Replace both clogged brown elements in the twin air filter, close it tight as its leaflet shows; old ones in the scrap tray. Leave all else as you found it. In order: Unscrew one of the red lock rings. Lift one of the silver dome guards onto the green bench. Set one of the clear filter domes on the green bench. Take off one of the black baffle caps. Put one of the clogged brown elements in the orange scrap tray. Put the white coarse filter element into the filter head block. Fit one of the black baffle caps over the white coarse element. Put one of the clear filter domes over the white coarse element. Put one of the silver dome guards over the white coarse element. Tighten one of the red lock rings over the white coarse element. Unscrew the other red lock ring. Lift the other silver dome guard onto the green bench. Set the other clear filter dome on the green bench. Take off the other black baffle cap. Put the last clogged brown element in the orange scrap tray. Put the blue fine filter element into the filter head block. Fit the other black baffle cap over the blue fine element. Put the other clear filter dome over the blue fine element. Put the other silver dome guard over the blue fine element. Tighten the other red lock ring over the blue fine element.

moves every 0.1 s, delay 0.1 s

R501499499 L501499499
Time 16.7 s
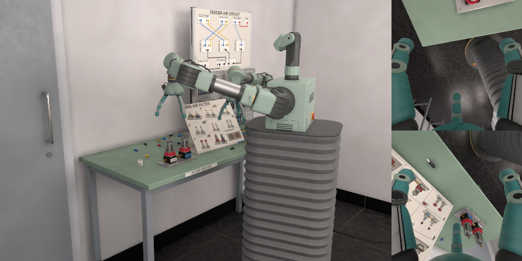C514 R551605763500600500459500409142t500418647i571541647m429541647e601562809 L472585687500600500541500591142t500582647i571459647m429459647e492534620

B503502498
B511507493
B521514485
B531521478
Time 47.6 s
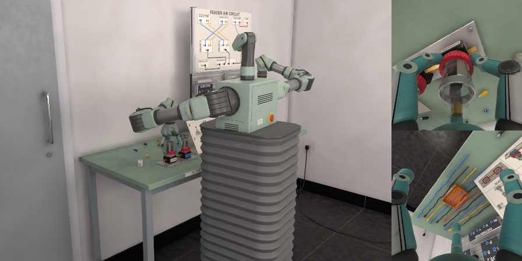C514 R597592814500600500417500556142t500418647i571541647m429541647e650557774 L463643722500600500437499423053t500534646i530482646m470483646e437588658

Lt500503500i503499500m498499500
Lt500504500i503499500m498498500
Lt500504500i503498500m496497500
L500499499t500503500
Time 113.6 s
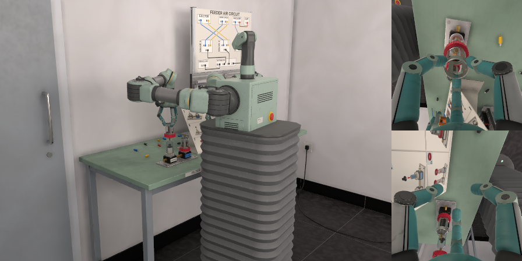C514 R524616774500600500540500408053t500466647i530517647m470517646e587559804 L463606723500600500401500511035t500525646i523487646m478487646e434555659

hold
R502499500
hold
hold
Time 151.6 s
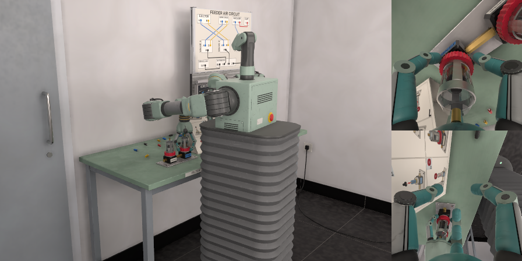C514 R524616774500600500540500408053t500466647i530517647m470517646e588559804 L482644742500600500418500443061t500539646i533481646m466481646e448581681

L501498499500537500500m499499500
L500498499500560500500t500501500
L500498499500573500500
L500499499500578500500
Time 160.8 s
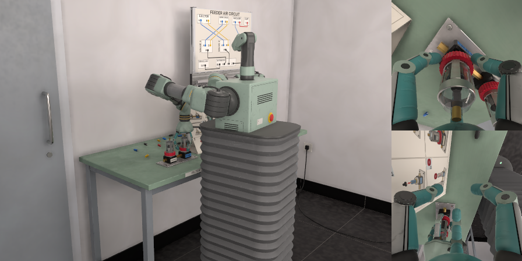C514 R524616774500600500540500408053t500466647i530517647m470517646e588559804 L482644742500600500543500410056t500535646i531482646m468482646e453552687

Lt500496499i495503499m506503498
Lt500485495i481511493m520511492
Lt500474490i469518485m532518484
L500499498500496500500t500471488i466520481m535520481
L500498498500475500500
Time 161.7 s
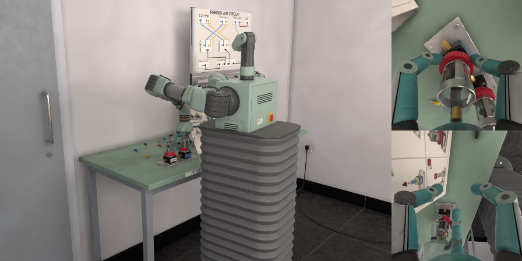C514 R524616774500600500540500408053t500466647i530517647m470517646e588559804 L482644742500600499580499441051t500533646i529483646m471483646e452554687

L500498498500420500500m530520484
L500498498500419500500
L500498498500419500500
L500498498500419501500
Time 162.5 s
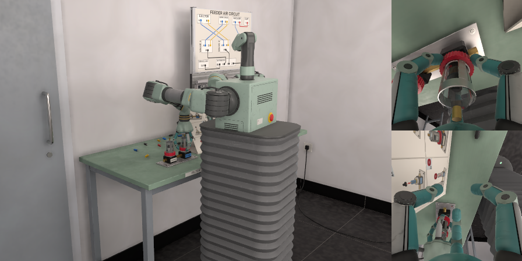C514 R524616774500600500540500408053t500466647i530517647m470517646e588559804 L482643742500600500552500585051t500533646i529483646m471483646e449560685

L500498498500419500500
L501498498500419500500
L501498498500419500500
L501498498500419500500t500475490i470517484
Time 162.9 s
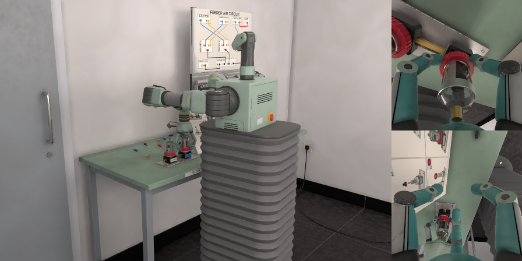C514 R524616774500600500540500408053t500466647i530517647m470517646e588559804 L482643742500600500456500590051t500533646i528483646m470483646e448567683

L501498498500419500500
L501498498500419500500
L501498498500419500500
L501498498500419500500e502525498
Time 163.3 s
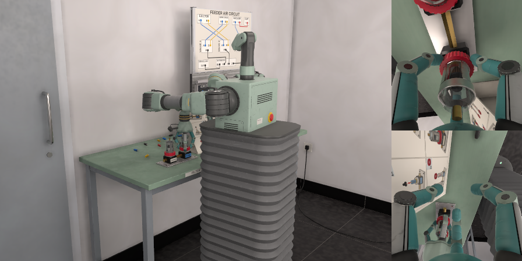C514 R524616774500600500540500408053t500466647i530517647m470517646e588559804 L482643742500600500403500523051t500533646i528483646m470483646e447573682

L500498498500423500500
L500498498500444500500
L500498498500468500500
hold
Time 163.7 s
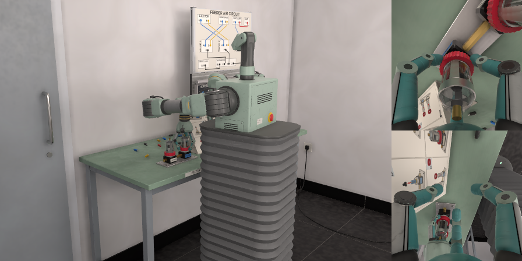C514 R524616774500600500540500408053t500466647i530517647m470517646e588559804 L482643742500600500412500453051t500533646i528483646m470483646e448578681

hold
Li471518484m530520484
hold
Lt500487496i484510494m516511494
Lt500499500i499500500m501500500
Lt500501500i501499500m499499500
Lt500503500i502499500m498499500
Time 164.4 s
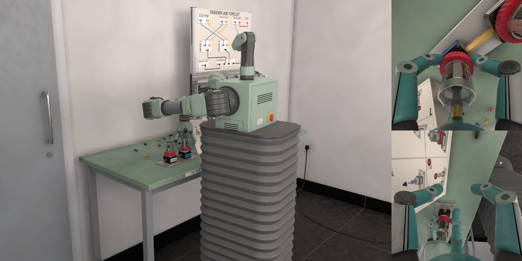C514 R524616774500600500540500408053t500466647i530517647m470517646e588559804 L482643742500600500417500444053t500534646i529482646m469483646e448579681

Lt500503500i503499500m498499500
Lt500503500m498499500
hold
Li502499500
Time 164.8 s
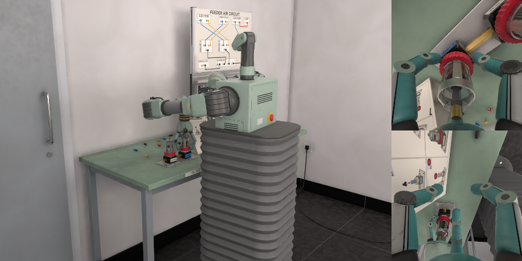C514 R524616774500600500540500408053t500466647i530517647m470517646e588559804 L482643742500600500417500444061t500538646i533481646m466481646e448579681

L501499499500513500500t500502500
L501499499500537500500i502499500m499499500
L501499499500559500500
L500498499500573500500
L500498499500578500500
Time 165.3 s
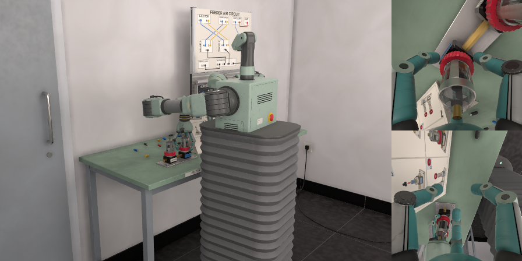C514 R524616774500600500540500408053t500466647i530517647m470517646e588559804 L482643742500600500402500480064t500540646i534480646m466480646e448575682

L500498499500580500500
L500499498500581500500
L501499498500581500500
L501499498500581500500
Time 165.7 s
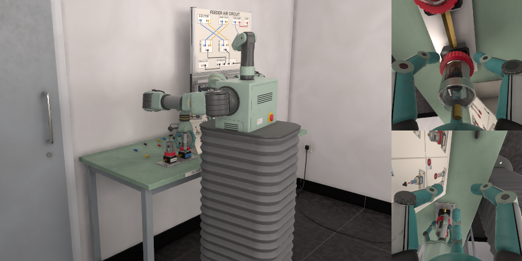C514 R524616774500600500540500408053t500466647i530517647m470517646e588559804 L482643742500600500416500554064t500540646i534480646m465480646e448569683

L501498499500580500500
L500498499500580500500
L500498499500580500500
L500499498500581500500
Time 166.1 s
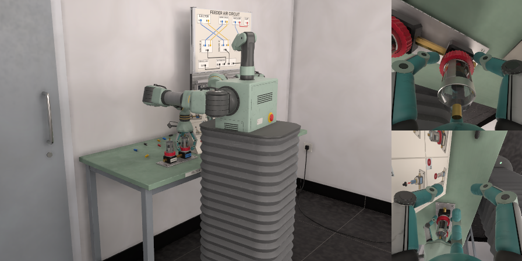C514 R524616774500600500540500408053t500466647i530517647m470517646e588559804 L482643742500600500500500600064t500540646i535480646m465480646e449562684

L500499498500581500500
L500499499500581500500
L500499499500581500500
L500498499500581500500
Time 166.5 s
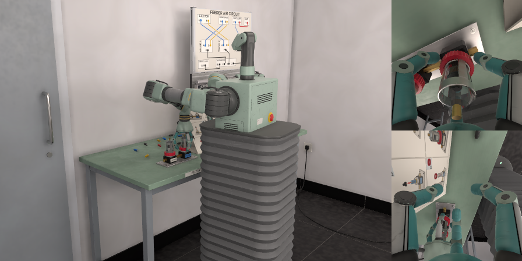C514 R524616774500600500540500408053t500466647i530517647m470517646e588559804 L482643742500600500577500563064t500540646i535480646m465480646e450557686

L500498498500580500500
L500498498500580500500e504494504
L500499498500580500500
L501499498500581500500
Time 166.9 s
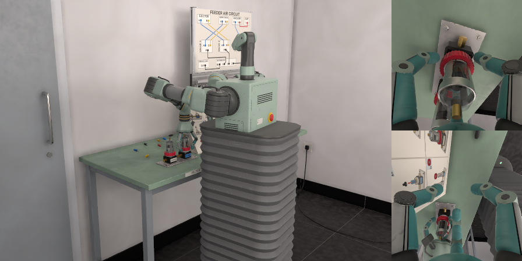C514 R524616774500600500540500408053t500466647i530517647m470517646e588559804 L482643742500600500598500480064t500540646i535480646m465480646e451554686

L500499499500581500500
L501498499500568500500t500496500i497503500m504503500
L500498499500544500500
Lt500496500i496502500
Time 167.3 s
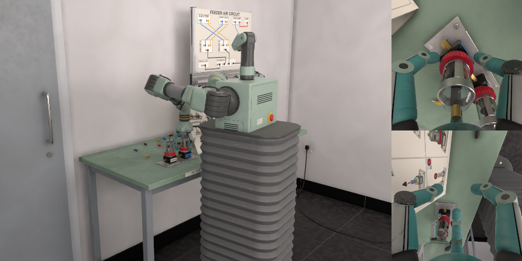C514 R524616774500600500540500408053t500466647i530517647m470517646e588559804 L482643742500600500551500414060t500538646i533481646m467481646e452552687

Lt500496500i496502500m504502500
Lm504502500
Lt500496500i494503499m506503499
Lt500485495i480512492m520511492
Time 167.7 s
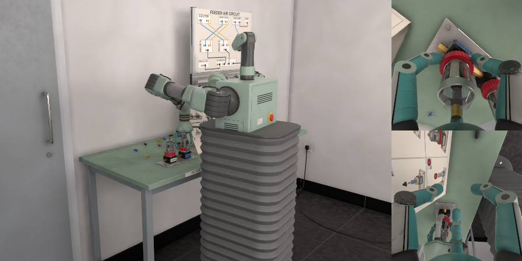C514 R524616774500600500540500408053t500466647i530517647m470517646e588559804 L482643742500600500541500409053t500534646i530482646m470483646e452551687

Lt500474490i468519484m531518484
L501499498500488500500t500472488i466520481m534519481
L501499498500466500500t500474488i468519482m532518482
L501498498500446500500t500475489i469519483m531517483
L501498499500433500500t500476490i469519484m530518484
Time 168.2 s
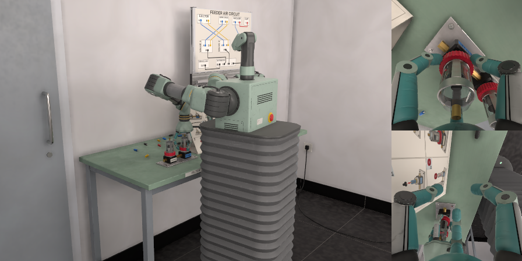C514 R524616774500600500540500408053t500466647i530517647m470517646e588559804 L482643742500600500565500424051t500533646i530483646m472483646e452552687

L501498499500428500500
L501498499500426500500
L500498499500425500500
L500498499500425500500
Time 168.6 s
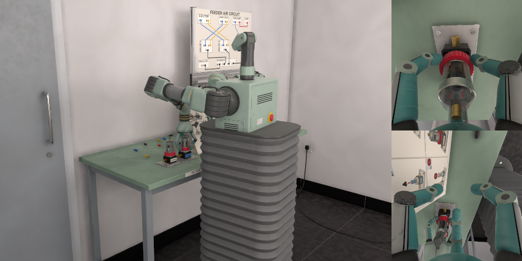C514 R524616774500600500540500408053t500466647i530517647m470517646e588559804 L482643742500600500600500493051t500533646i529483646m471483646e451555686

L500498499500425500500e496514497
L500498499500426500500
L500498499500426500500
L500498498500426500500
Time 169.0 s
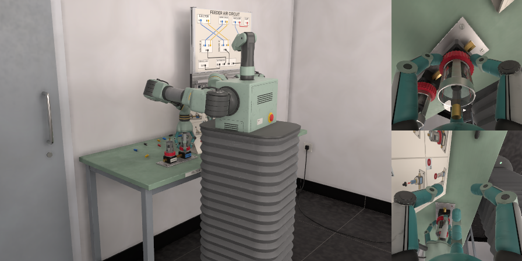C514 R524616774500600500540500408053t500466647i530517647m470517646e588559804 L482643742500600500580500560051t500533646i529483646m471483646e450557685

L500498498501425500500
L500498498501425500500
L500498498500425500500
L500498498500426500500
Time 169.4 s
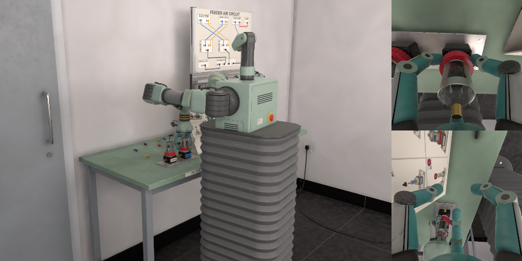C514 R524616774500600500540500408053t500466647i530517647m470517646e588559804 L482643742500600500500500600051t500533646i529483646m471484646e449562684

L500498498500426500500
L500498498500426500500
L500498498500425500500
L500498498500425500500e499521497
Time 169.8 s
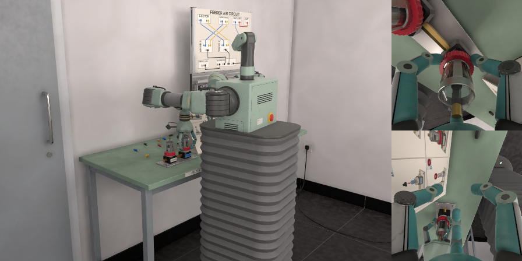C514 R524616774500600500540500408053t500466647i530517647m470517646e588559804 L482643742500600500427500569051t500533646i529483646m471484646e448567683

L500497498500425500500
L500496498500425500500
L500495498500438500500
L500496498501460501500
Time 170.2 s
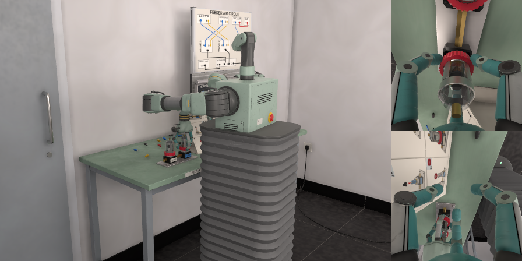C514 R524616774500600500540500408053t500466647i530517647m470517646e588559804 L482642742500600500400500495051t500533646i529483646m471484646e447573682

L501497498501481501500
hold
L501499499500498500500
hold
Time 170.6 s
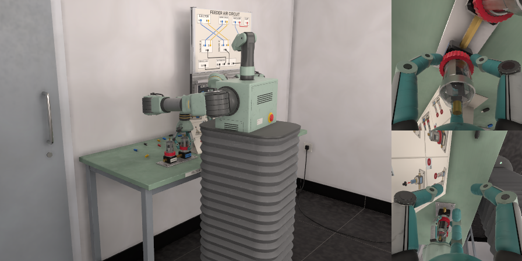C514 R524616774500600500540500408053t500466647i530517647m470517646e588559804 L482642742500600500402500478051t500533646i529483646m471484646e447574682

hold
L500500499500495500500
L500501498500490500500i469520483
L500501499500484500500
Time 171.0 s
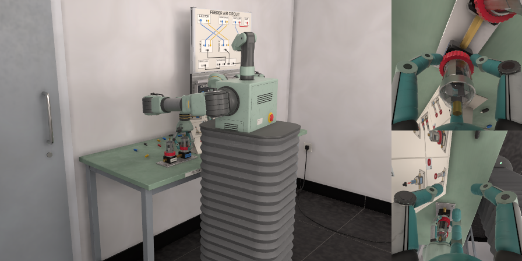C514 R524616774500600500540500408053t500466647i530517647m470517646e588559804 L482642742500600500403500476051t500533646i529483646m471484646e447574682

L500500498500481500500t500481493i476516489m524514489
L500500498500484500500t500493498i491506497m509505497
Lt500501500i500499500m499500500
Lt500502500i502499500m498499500
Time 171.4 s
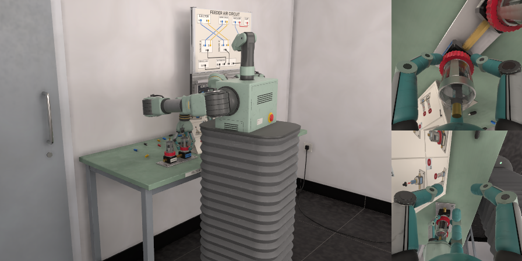C514 R524616774500600500540500408053t500466647i530517647m470517646e588559804 L482643742500600500409500458053t500535646i530482646m470483646e448576682

Lt500503500i502499500m498499500
Lt500504500i503499500m497498500
Lt500503500i503499500
Lt500501500m497498500
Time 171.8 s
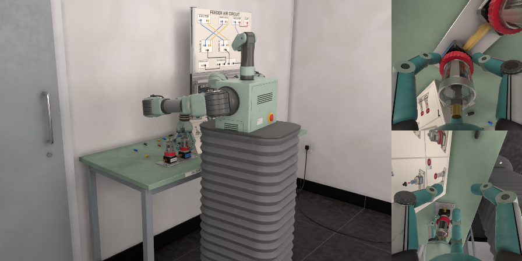C514 R524616774500600500540500408053t500466647i530517647m470517646e588559804 L482643742500600500410500457062t500539646i534480646m467481646e448577681

L501498499500501500500t500501500
L501494499500506500500i501499500
L501490499500514500500t500502501
L500483499501526500500
L501478498500537500500t500497501i497502501m503502501
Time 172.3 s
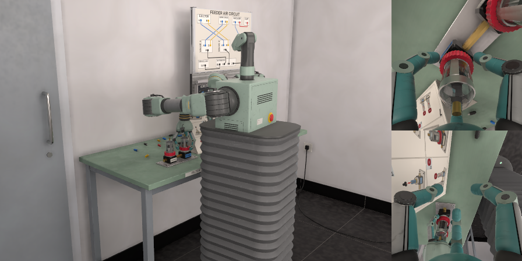C514 R524616774500600500540500408053t500466647i530517647m470517646e588559804 L482641742500600500406500465065t500540646i535480646m465480646e447574682

L500473498500544500500t500495500m504502500
L500472498500546500500t500495500i496503500m504502500
L500476499500539500500t500497499i497502499m503502499
L501481498500530500500t500490498i488507497m512507497
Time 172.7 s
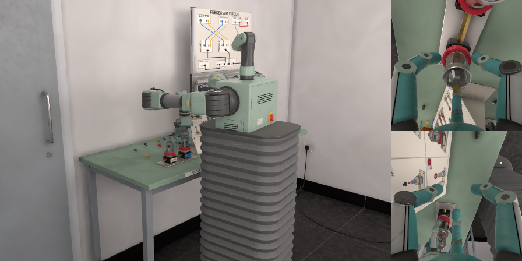C514 R524616774500600500540500408053t500466647i530517647m470517646e588559804 L482635742500600500400500504057t500536647i532481647m468482646e447567682

L501488498500518500500t500495500i496502500m504502500
Lt500497501i497502501m503501501
Lt500497501i498501501m502501501
L500499499500501500500t500496501m503502501
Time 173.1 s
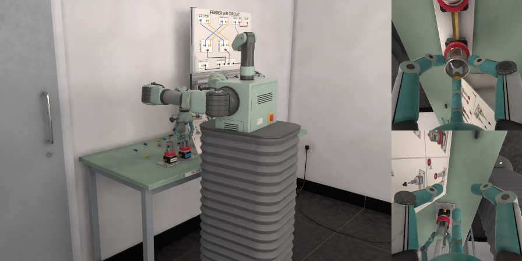C514 R524616774500600500540500408053t500466647i530517647m470517646e588559804 L482630742500600500405500531044t500530647i526485646m474485646e447562682

L500499499t500495500i496502500m504502500
Lt500497499i497502499m503502499
Lt500487494i483510492m516510492
Lt500477488i471517483m528517483
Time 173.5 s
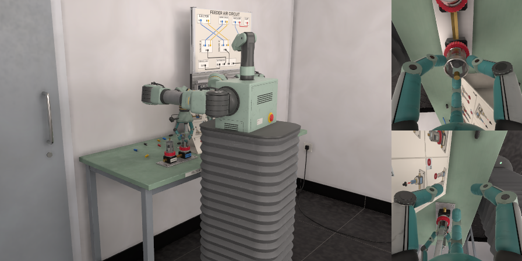C514 R524616774500600500540500408053t500466647i530517647m470517646e588559804 L482630742500600500405500531039t500527647i524486647m476486647e447562682

Lt500472485i466520477m534519477
Li468520478m533519478
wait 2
L500494498500494500500m533518478
L500488498500488500500
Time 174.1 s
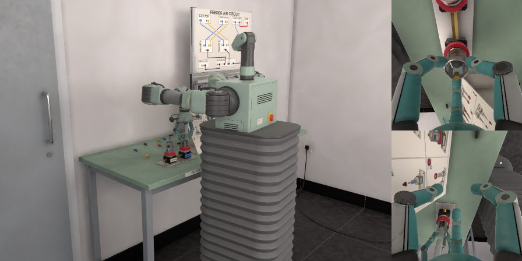C514 R524616774500600500540500408053t500466647i530517647m470517646e588559804 L482630742500600500405500531035t500525645i522486646m477487646e447562682

L500482498500484500500
L501478498500483500500
L501471498500487500500
L500464499
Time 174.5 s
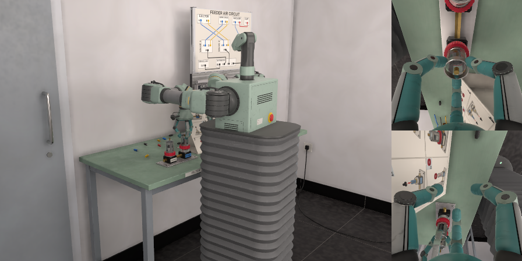C514 R524616774500600500540500408053t500466647i530517647m470517646e588559804 L482626742500600500402500517035t500525645i522486646m477487645e447560682

L500457499
R500499498 L500454498
R495498494 L500451497
R488498489 L498451493
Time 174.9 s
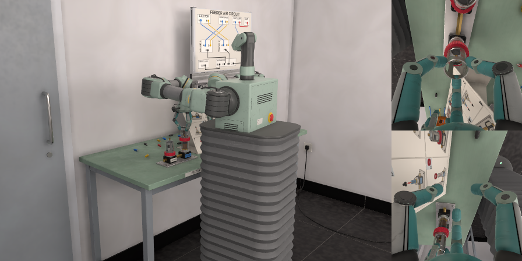C514 R524616774500600500540500408053t500466647i530517647m470517646e588559804 L482614742500600500401500511035t500525645i522486646m477487645e447552681

R477497481 L489462477
R467497473 L479477459
R457497465 L471492444e468500449
R451496460 L467499437
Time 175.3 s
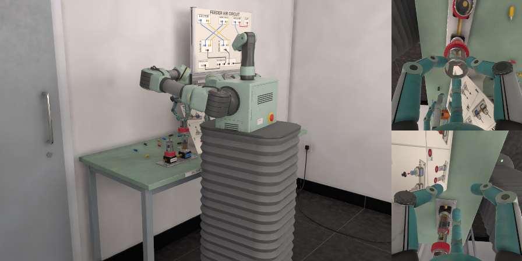C514 R519616770500600500540500408053t500466647i530517647m470517646e580559804 L480602737499600500401499511035t500525645i522486646m477487645e445543676

R448496457 L466502435
R448496457 L467503435
R448496457 L468503436
R448497458 L469505437
